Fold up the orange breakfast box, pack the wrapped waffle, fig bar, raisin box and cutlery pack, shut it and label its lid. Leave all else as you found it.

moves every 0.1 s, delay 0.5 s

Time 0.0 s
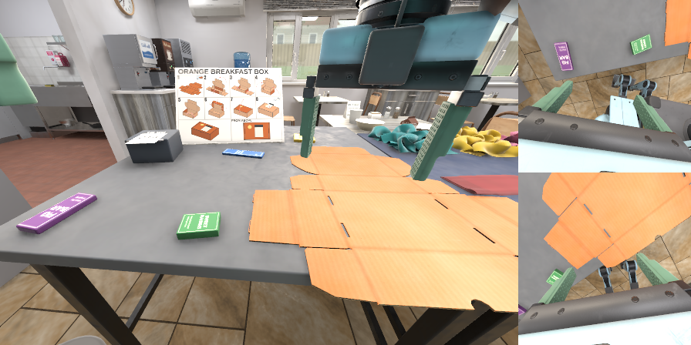C529 R525526296500600499587500451110e569506242 L434506291501600501588500452110e379483248 E529529

hold
R500498500 L500498500
R500494499e499493498 L499494499e498496503
R499488499e498487497 L499489499e495491504
R499483499e497482496 L499484499e495485504
R499480499e496480496 L500481499e496481502
R500476499e495477495 L500477499501500500500e497478501
R500472500501500499500e492475495 L500472499e499476500
R500475500e493477496 L500475499e499477500
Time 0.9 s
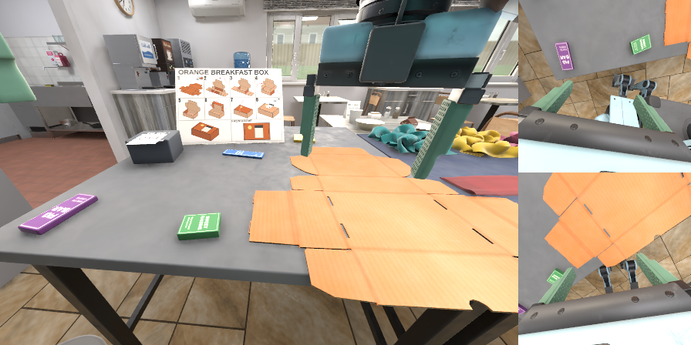C529 R525525296500600499587500451110e569506243 L434506291500600501587500452110e379484249 E529529

R500479500e495479496 L500479500e499477500
R500481500e496480496 L500481501e498478500
R500479501e495478496 L500479501e499478500
R500480500e495479496 L500480500e499478500
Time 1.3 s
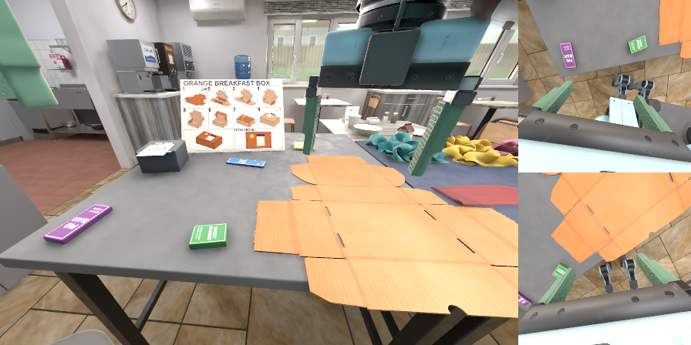C529 R526526298500600500587500451110e569508244 L436507294501600502587500451110e379486253 E529529

R500482500e497481497 L500482500e498479499
R500480501e496480497 L500480500e499478500
R500478501e495478497 L500478500e499478500
R500478500e495477496 L500478500e500478500
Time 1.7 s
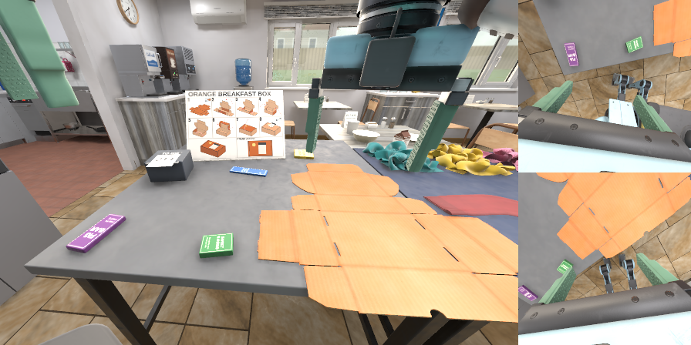C529 R528526302500600500587500451110e568508245 L438508297501600502587500451110e381487257 E529529

R500479500e495479497 L500479500e500479500
R500480500e496480497 L501480501e500479500
R500480501e496480497 L500481501e500479500
R501479501e495479497 L500479501e500479500
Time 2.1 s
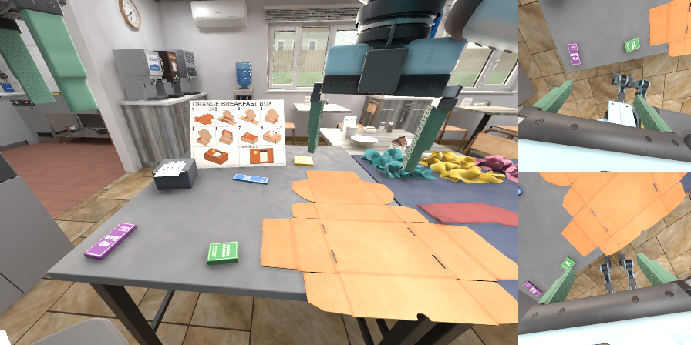C529 R530528305500600500587500451110e567510247 L439509300500600502587501452110e382487259 E529529

R500479500e495478497 L500479500e500479500
R500480500e496479497 L500480500e500480500
R501479501e495479498 L500479500e501480500
R501479501e495479498 L501479501e501480501
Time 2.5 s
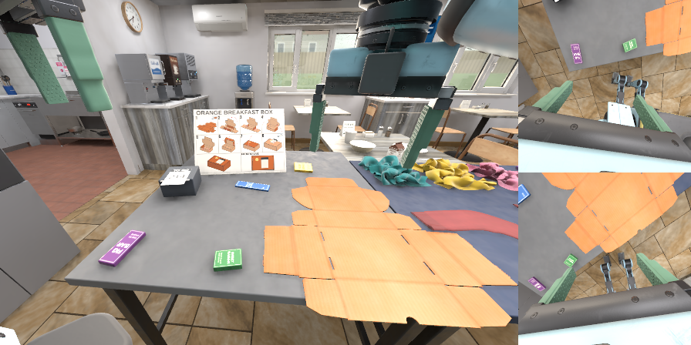C529 R531528307500600500587500451110e566509248 L441509302501600502587500451110e383486262 E529529

R500480500e495480498 L501480501e501480501
R500482500e496481498 L500481501499500500500e500481501
R500486500499500501500e499483499 L500485500e498483501
R500491501e500488499 L501491501e497487502
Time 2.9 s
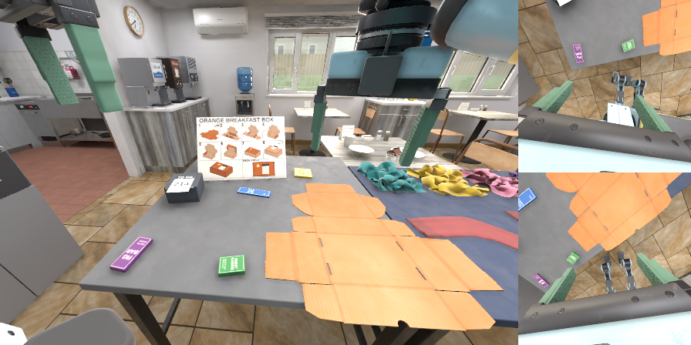C529 R532529309500600500587500451110e566509249 L442510305500600502587501451110e384487264 E529529

Le498495502
hold
R500500500
hold
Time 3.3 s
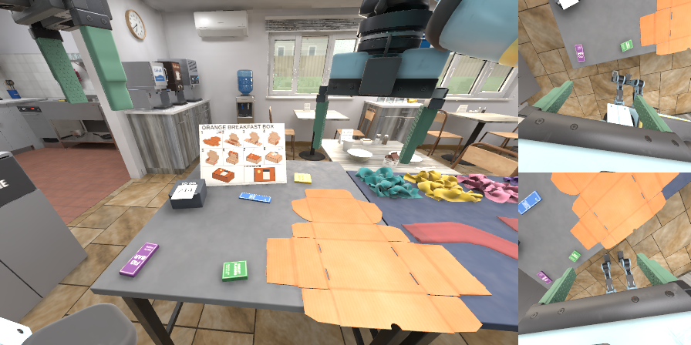C529 R534529312500600500587500451110e565510250 L443510307500600501587500451110e386488267 E529529

hold
hold
B501498502
B503495505
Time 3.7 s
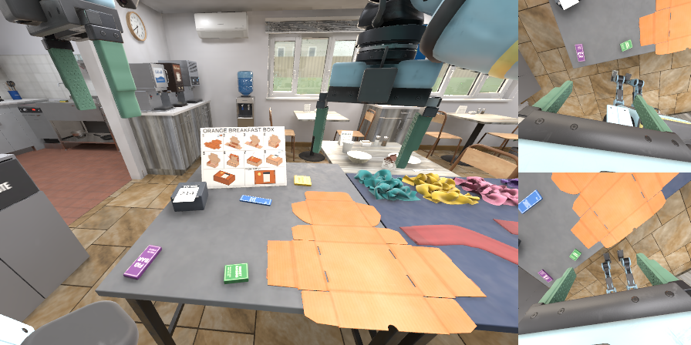C529 R534531313499600499587500451110e565510251 L444512308500600501587500451110e386488268 E529529

B505490509
B507486513
B510481517
B512477521
B514474524
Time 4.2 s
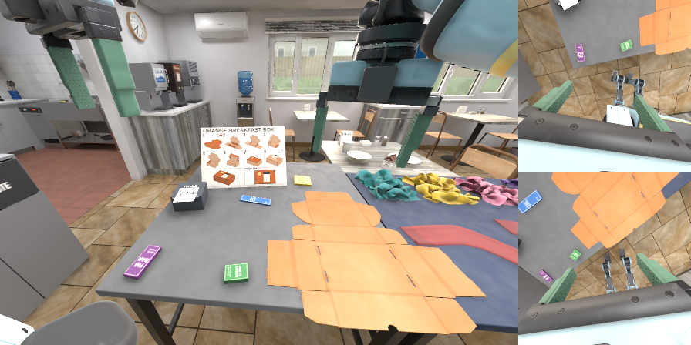C529 R534531313499600499587500451110e565510251 L444512308500600501587500451110e386488268 E529529

B516471527
B517469529
B518466532
B519464533
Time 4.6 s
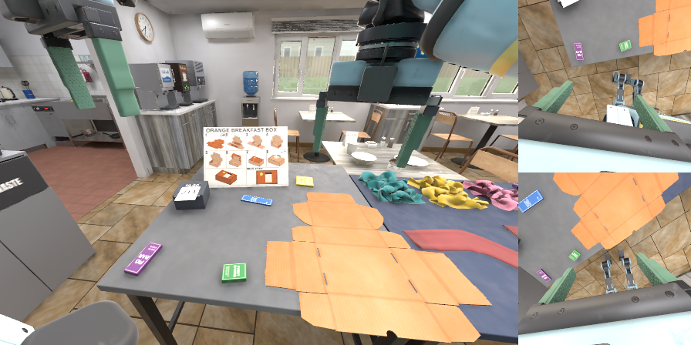C529 R534531313499600499587500451110e565510251 L444512308501600501587500451110e386488268 E529529

B520463535
B521463535
B521463535
B521463535
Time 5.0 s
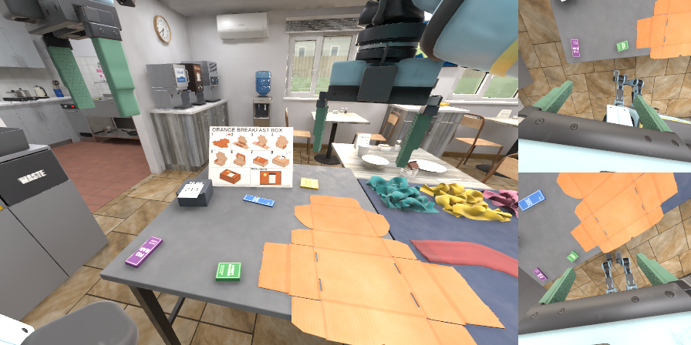C529 R534531313499600499587500451110e565510251 L444512308501600501587500451110e386488268 E529529

B520464534
B519465532
B518467530
B516469528
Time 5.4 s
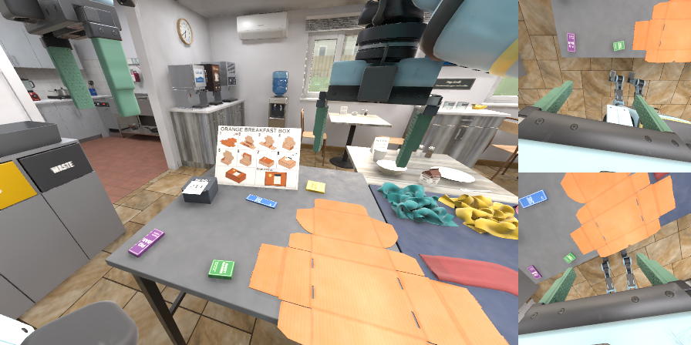C529 R534531313499600499587500451110e565510251 L444512308500600501587500451110e386488268 E529529

B514473526
B513476523
B511479519
B509484515
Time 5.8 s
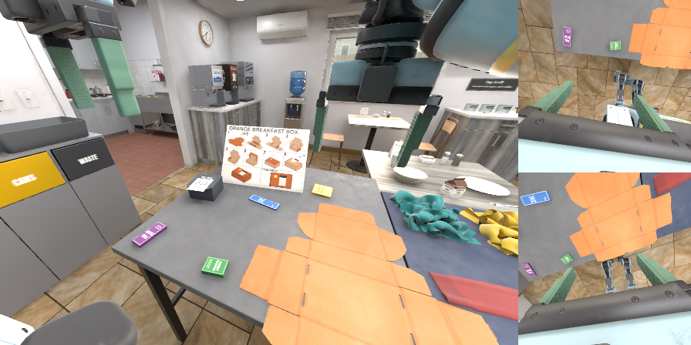C529 R534531313499600499587500451110e565510251 L444512308500600501587500451110e386488268 E529529

B506488511
B504492508
hold
hold
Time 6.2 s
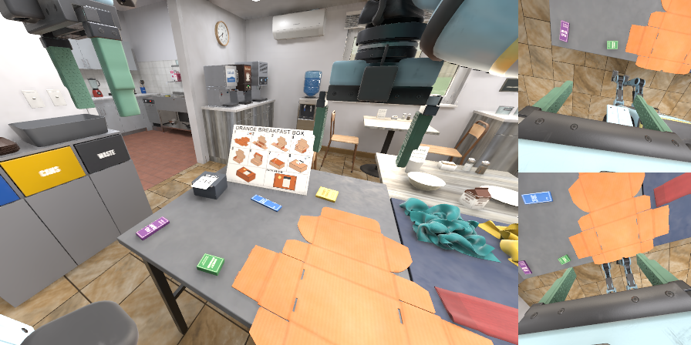C529 R534531313499600499587500451110e565510251 L444512308500600501587500451110e386488268 E529529

hold
hold
hold
E499501
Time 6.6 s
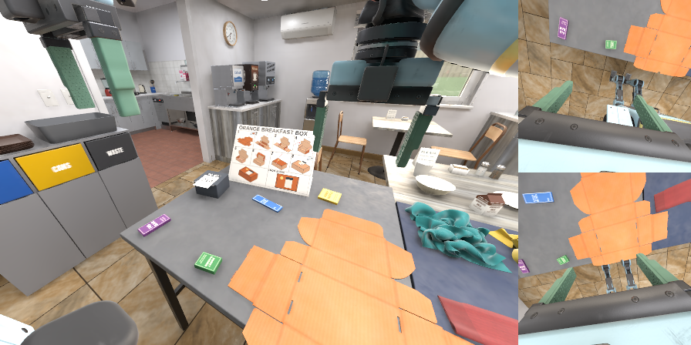C529 R534531313499600499587500451110e565510251 L444512308500600501587500451110e386488268 E529529

E483511
E455530
E423550
E404563
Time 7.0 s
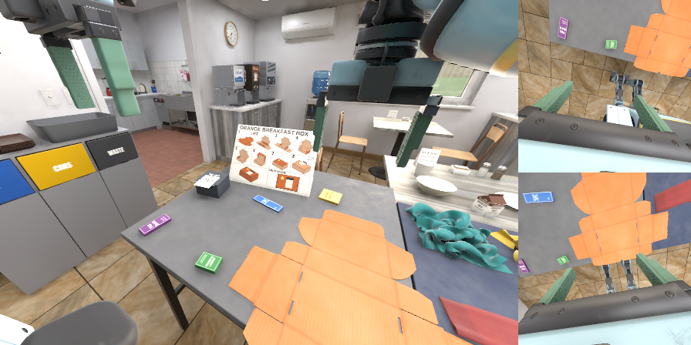C529 R534531313499600499587500451110e565510251 L444512308500600501587500451110e386488268 E529529

E404563
E427548
hold
hold
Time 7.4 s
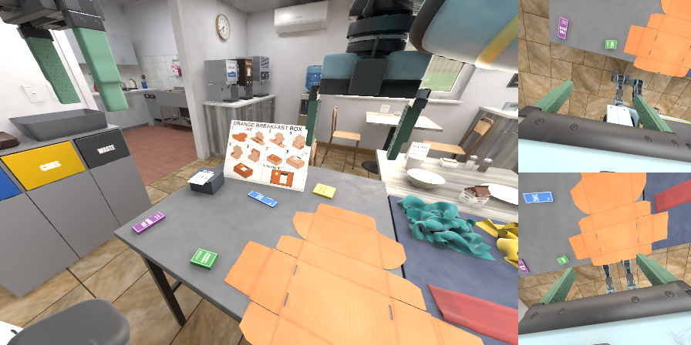C531 R529530315499600499590500456110e563509255 L439511305500600501590500457110e384487262 E526531

hold
hold
hold
hold
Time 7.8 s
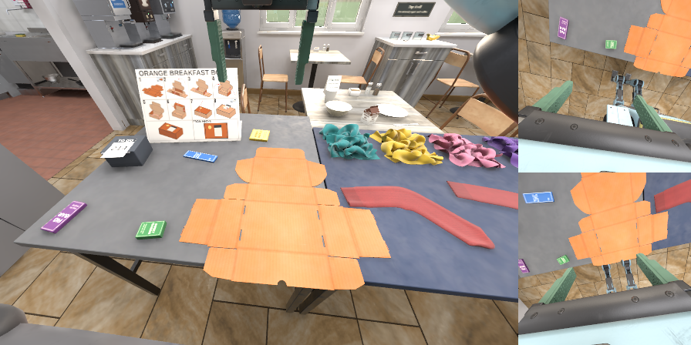C546 R492523322500600499600500493110e547503280 L413504279500600501600500494110e378481218 E504546

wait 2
L497501500500499500500
L493502499501497499500
L488504499502496498500
L483505499502494497500
L478508498502492497500
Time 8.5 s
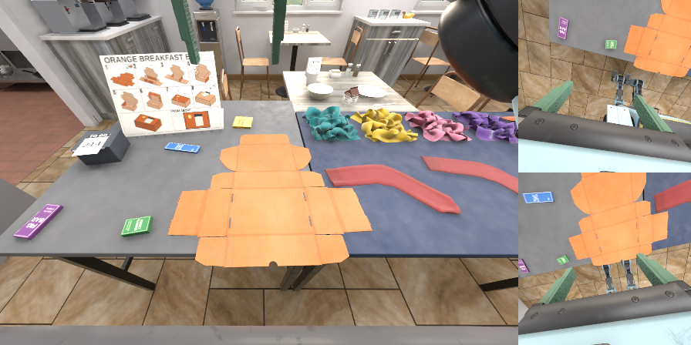C548 R486522322500600499600500499110e544502283 L410503274500600501600500500110e379480211 E500548

L475511498502491496500
L472514498503490495500
L471517499503489494500
L470522500502489494500e480528490
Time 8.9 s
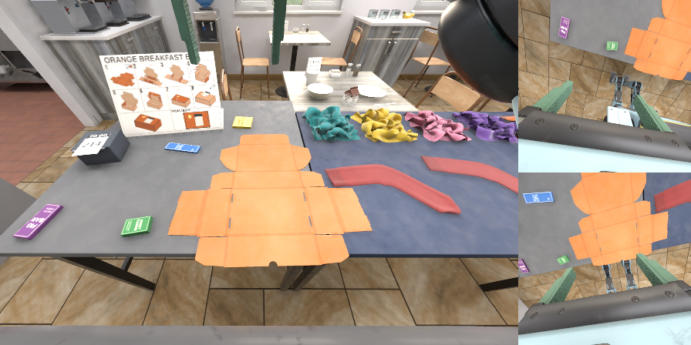C548 R486522322500600499600500499110e544502284 L406505274502600503600498505110e377482210 E500548

L471527501502489493500
L474530503501489493500
L477534506501489492500
L483538510500490492500
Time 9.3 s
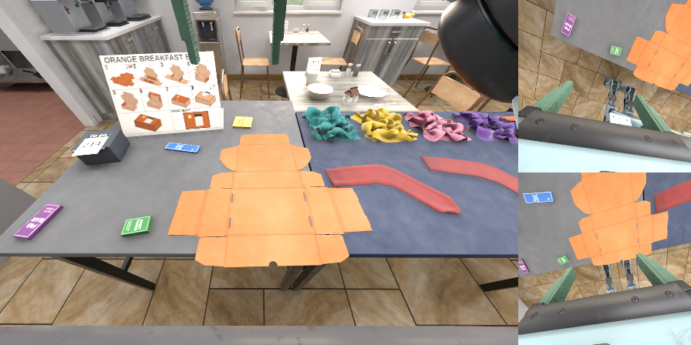C548 R486522322500600499600500499110e544502283 L395510273508599508598490519110e369490206 E500548

L489541514500492492500e482546511
L496542517499494493500e484548517
L504542521499496494500e488545523
L512542525498497495500e492542529
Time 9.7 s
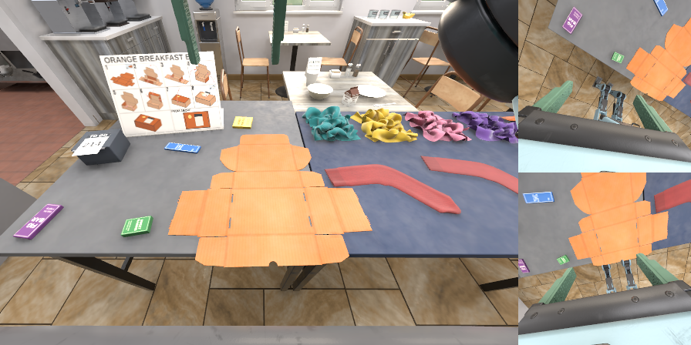C548 R486522322500600499600500499110e544502284 L383521274518598512592479534110e360504203 E500548

L520541528498499496500e496541533
Re500500500 L527541530498502497500e500539537
L533540531498504498500e503534539
L539537531498506500500e508529544
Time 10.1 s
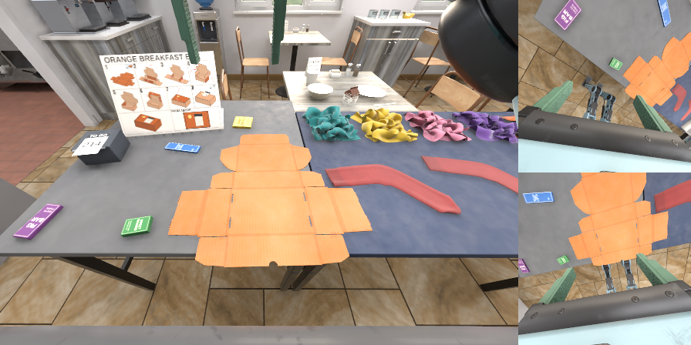C548 R486522322500600499600500499110e544502284 L379539281528595514584469544110e352524207 E500548

L541536527498508502500e511522543
L541533523499509504500e513516540
L540531519499510505500e515513538
L539529516499511505500e515510534
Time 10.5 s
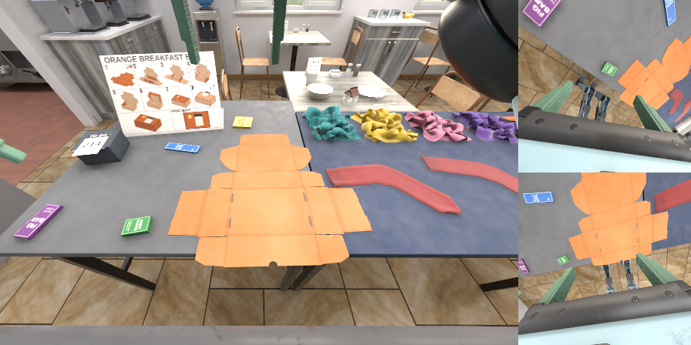C548 R486522322500600499600500499110e544502283 L388557293533594511582465545110e350542221 E500548

L538527513500510505500e516507532
L535524510500510506500e516506529
L533521508501510507500e517502528
L530518507502510507500e516499525
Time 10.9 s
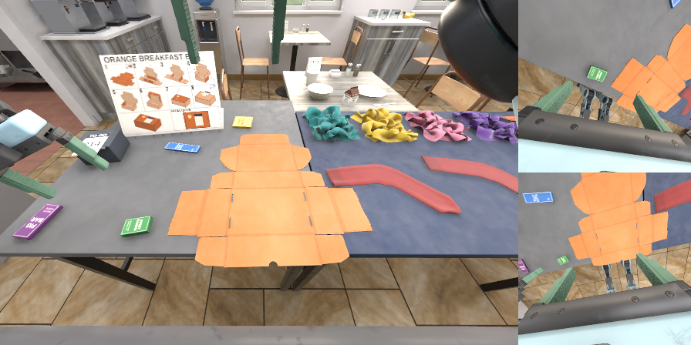C548 R486522322500600499600500499110e544502283 L406571304530595504589470535110e354551239 E500548

L527517505502509506500e515499522
L523514504501508505500e514500519
L519511503501507505500e513498517
L516509502502506505500e511497514
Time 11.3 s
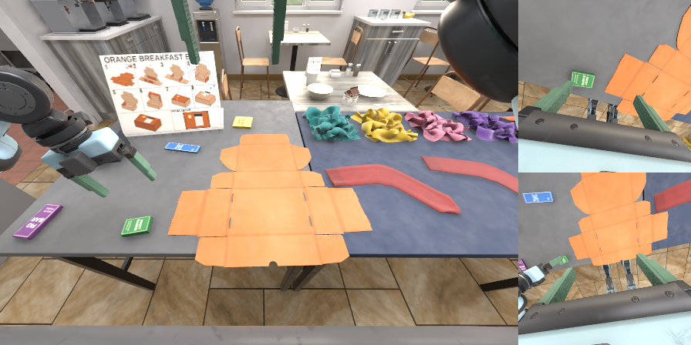C548 R486523322500600499600500499110e544502283 L421583310522598499595479521110e361555254 E500548

L512507501502505504500e508498510
L509505501501503502500e506498507
L505503501500502501500
L503501501
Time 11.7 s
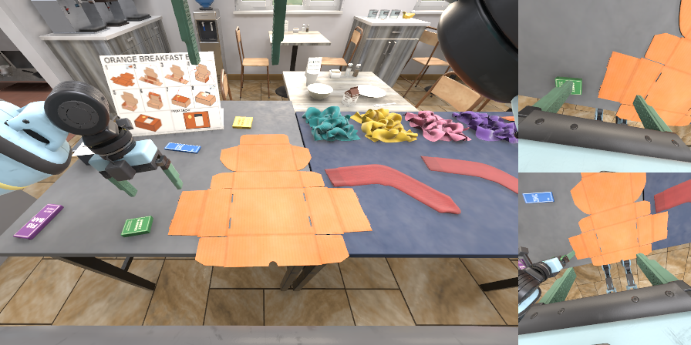C548 R486523322500600499600500499110e544502284 L432590312513599499599487508110e368555264 E500548

hold
hold
hold
R516514498500500500460e528500505 L499500499500500501460
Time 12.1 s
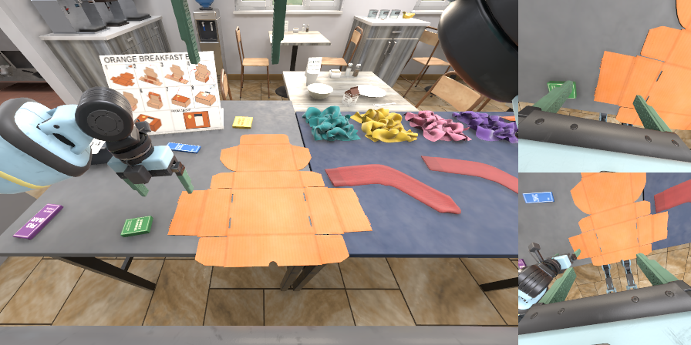C548 R486522322500600499600500499110e544502283 L437592313508600500600492502110e372554268 E500548

R532528496500500501460e554500507 L499500499500500501460
R543536496499500502460e564507507 L500500499500500500460
R545539495499500502467e562515505 L501500500500500500470
R546541495
R547541495500499501500
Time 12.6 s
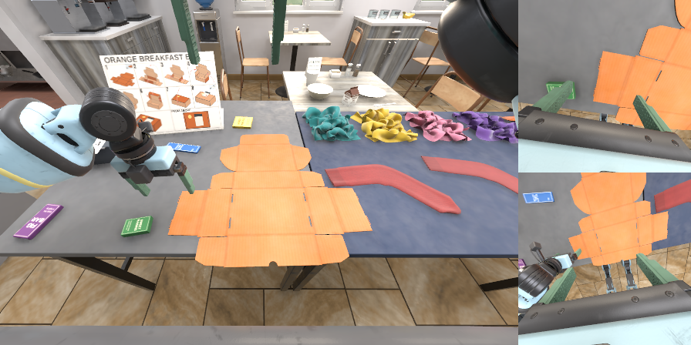C548 R486522322500600499600500499110e544502284 L437593313507600500600493501110e373554269 E500548

R548541494
R547541494500500501500
R547541494499500501500
R546541495e547523482
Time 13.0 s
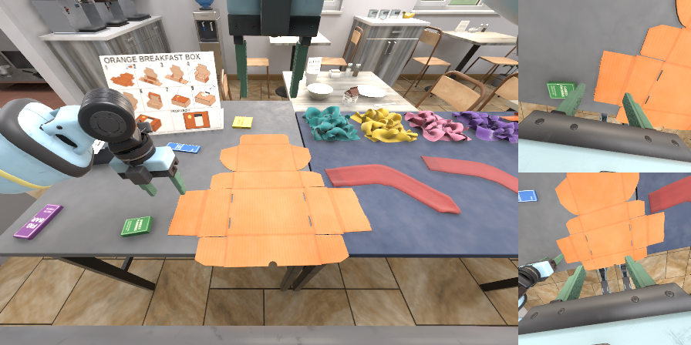C548 R502536321498600499600502500064e568505286 L437593313507600500600493501061e372554269 E500548

R546541495500499501500
R547541495
R547540495500500501500
R547540495500500501500
